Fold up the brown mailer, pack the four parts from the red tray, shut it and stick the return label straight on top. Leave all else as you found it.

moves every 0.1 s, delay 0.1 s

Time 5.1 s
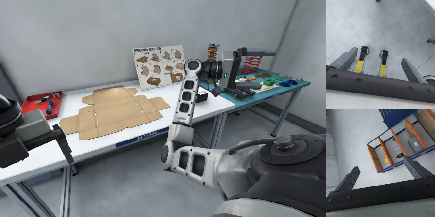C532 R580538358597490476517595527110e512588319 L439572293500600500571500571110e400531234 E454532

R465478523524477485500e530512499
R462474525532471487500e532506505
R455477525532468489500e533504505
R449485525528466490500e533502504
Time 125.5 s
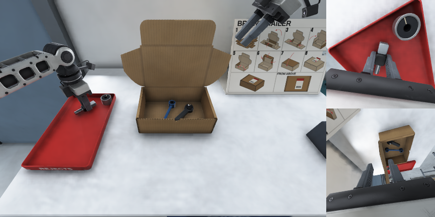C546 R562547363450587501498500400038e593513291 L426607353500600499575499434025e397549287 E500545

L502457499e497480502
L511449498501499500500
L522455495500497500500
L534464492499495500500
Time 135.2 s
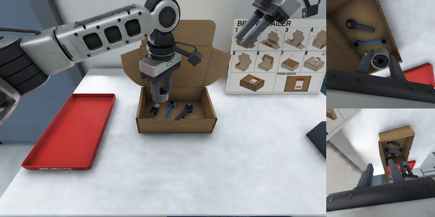C546 R562547363450587501498500400038e593513291 L504577334500600499434499425041e439535306 E500545

L553506499500509500500
L548514500501509499500
L531531500501506499500
L514545500501503500500
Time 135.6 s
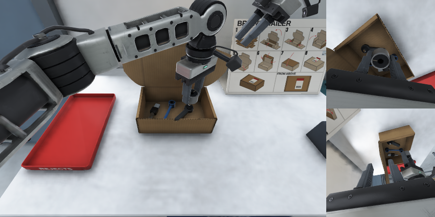C546 R562547363450587501498500400038e593513291 L526580333500600499424499435041e461535305 E500545

L503551501500502500500
L500548500e499522497
L500539500e499516497
L500528500
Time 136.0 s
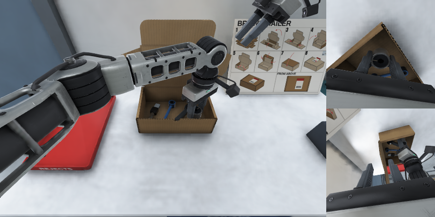C546 R562547363450587501498500400038e593513291 L530599333500600499422499438041e465545303 E500545

L500515500
hold
hold
L500500500500500500515
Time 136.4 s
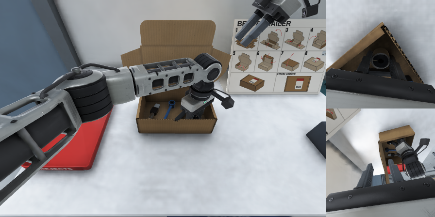C546 R562547363450587501498500400038e593513291 L530607333500600500422500438041e465549302 E500545

L500500500500500500512
hold
hold
hold
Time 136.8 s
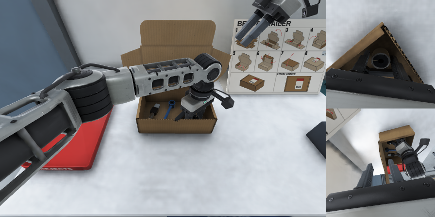C546 R562547363450587501498500400038e593513291 L530607333500600500422500438053e465549302 E500545

hold
L500476500
L500453500500499500500
L499443500
L496447500500498500500
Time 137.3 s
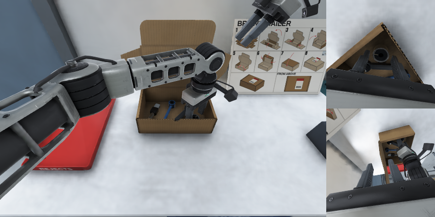C546 R562547363450587501498500400038e593513291 L530598333500600500422500437053e464544303 E500545

L483455501499496499500
L467466500499494499500e466484507
L454482501499492499500e453493506
L447494501499490499500e447501503
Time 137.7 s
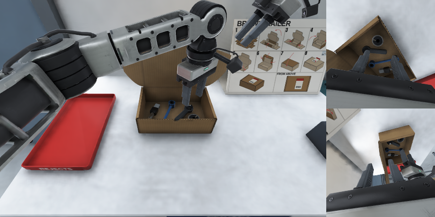C546 R562547363450587501498500400038e593513291 L523578333501600499426500433053e457535305 E500545

L444501501498490499500
L444502500498490499500
L444502500498490499500
L444501500498490499500
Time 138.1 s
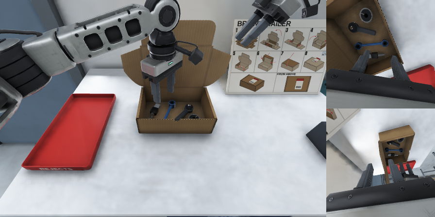C546 R562547363450587501498500400038e593513291 L500577334503600498436501423053e434537306 E500545

L444502501498490499500
L445501500499490499500
L445501496499490499500e456500478
L446501491499489499500
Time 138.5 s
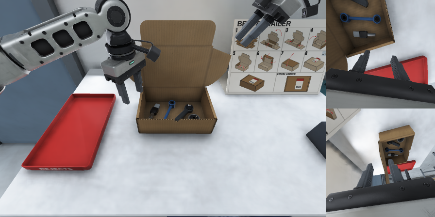C546 R562547363450587501498500400038e593513291 L476577334506600497448501415053e413540299 E500545

L450502481499489499500
L455503472499489499500
L457504466499489499500
L459504464499489498500
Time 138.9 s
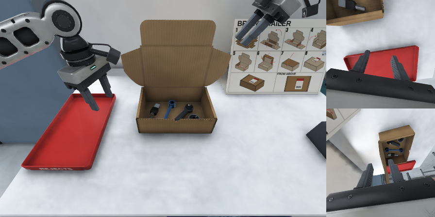C546 R562547363450587501498500400038e593513291 L455578327508600497462501407053e394540286 E500545

L459504462499489498500
L459503462499489498500
L460504463499489499500
L460504463499490499500
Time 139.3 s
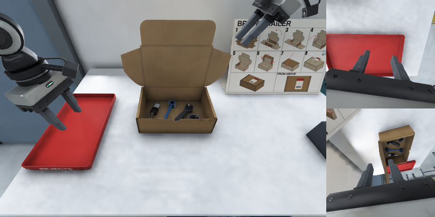C546 R562547363450587501498500400038e593513291 L437580312511599499478501402053e378540265 E500545

L459504463499490498500
L461506465499490498500
L472521475499492499500
L485535486
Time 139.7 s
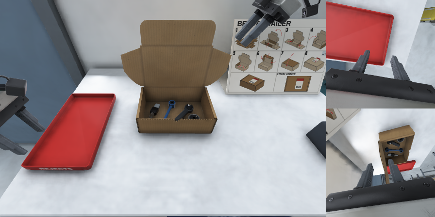C546 R562547363450587501498500400038e593513291 L419582297514599500493501400053e371534238 E500545

L494528494499499500500
hold
hold
hold
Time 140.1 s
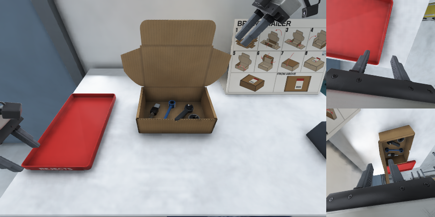C546 R562547363450587501498500400038e593513291 L415592293514599499497500400053e370532231 E500545

L500519500500499500475
L499536498
L500537498
L500527499
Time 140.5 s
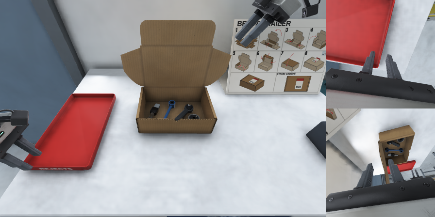C546 R562547363450587501498500400038e593513291 L415599292514599499498499400028e370532232 E500545

L500515500
hold
hold
hold
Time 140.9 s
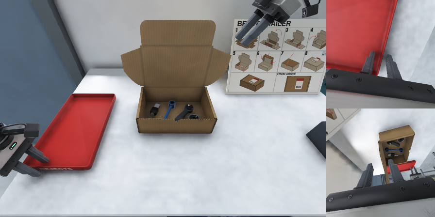C546 R562547363450587501498500400038e593513291 L415607292514599499498500400028e370533234 E500545

L500500500500500500472
hold
hold
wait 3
L506500510500498500500
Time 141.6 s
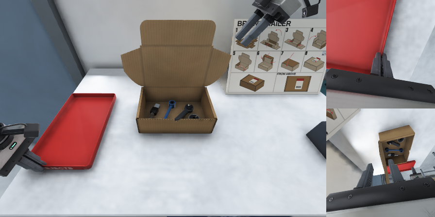C546 R562547363450587501498500400038e593513291 L415607292514599499498500400003e370533233 E500545

L512500520500496500500
L512500531
L508500537500499501500
L509500539500497503500e508513540
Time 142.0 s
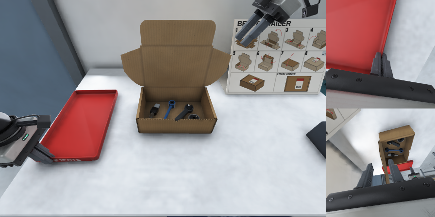C546 R562547363450587501498500400038e593513291 L419607300514599500501499400003e371538241 E500545

L511500538500494506500e511512541
L508500539500493508500e514512541
L503501540500495507500e515511537
L495500540500499506500
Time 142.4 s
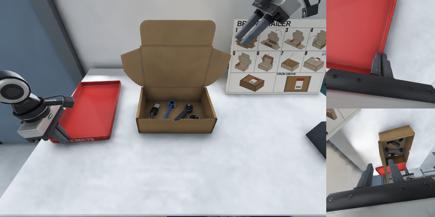C546 R562547363450587501498500400038e593513291 L423607316509600500508500400003e376544258 E500545

L489500538499502505500
L486500536500503504500
L485501533500504503500
L485501528500504503500
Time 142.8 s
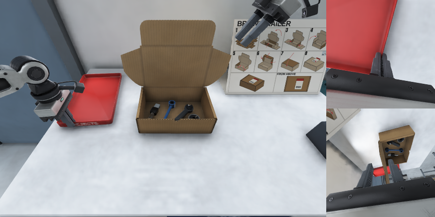C546 R562547363450587501498500400038e593513291 L420606333504600500507499400003e382546270 E500545

L486500523500504503500
L487500522501504503500
L488501520501504502500
L492501513
